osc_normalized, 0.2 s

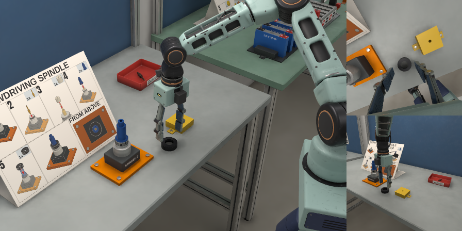R 503 -162 66, 1 1 -100, -57 -82 -1, 70. Camera 259 983 977, 16 -79 -59, -97 -22 3

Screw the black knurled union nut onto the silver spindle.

[-0.001, -0.008, -0.021, 0.011, 0.015, -0.005, -0.01]
